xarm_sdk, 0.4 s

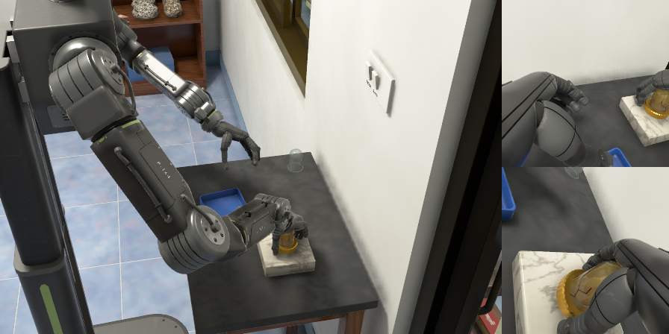R 452 -128 49, -2 0 -100, 74 67 -2, 63, tips 13 2 104, 17 77 105, 3 76 105, -11 77 102, -23 78 91. L 392 71 148, 0 -68 -73, -100 0 0, 62, tips 13 -2 105, 18 -76 105, 3 -77 105, -10 -77 102, -24 -79 90. Base. Camera 127 -1109 1088, 19 76 -62, 97 -24 0
right.set_servo_cartesian([452.0, -128.1, 48.8, -179.0, -0.8, 132.4])
right.set_gripper_position(662)
right.move_thumb(12.9, 1.5, 104.3)
right.move_index(17.3, 77.2, 105.2)
right.move_middle(3.1, 76.5, 105.0)
right.move_ring(-10.9, 77.2, 102.0)
right.move_little(-23.4, 78.4, 90.5)
left.set_servo_cartesian([392.4, 71.3, 148.0, 179.8, -42.9, -89.8])
left.set_gripper_position(652)
left.move_thumb(12.7, -2.3, 104.6)
left.move_index(17.6, -76.3, 105.5)
left.move_middle(3.4, -77.1, 105.3)
left.move_ring(-10.4, -77.1, 102.1)
left.move_little(-23.6, -78.6, 90.1)
base.move(0.0, 0.0, 0.0)

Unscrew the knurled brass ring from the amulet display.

right.set_servo_cartesian([455.1, -131.5, 50.4, -179.9, 0.3, 78.3])
right.set_gripper_position(660)
right.move_thumb(12.9, 1.6, 104.3)
right.move_index(17.2, 77.7, 105.2)
right.move_middle(2.9, 77.0, 105.1)
right.move_ring(-11.0, 77.4, 102.0)
right.move_little(-23.4, 78.5, 90.5)
left.set_servo_cartesian([392.1, 71.8, 148.1, 179.9, -42.9, -89.8])
left.set_gripper_position(653)
left.move_thumb(12.9, -2.0, 104.6)
left.move_index(17.6, -76.6, 105.5)
left.move_middle(3.4, -76.8, 105.2)
left.move_ring(-10.5, -76.9, 102.2)
base.move(-0.1, 0.0, 0.0)
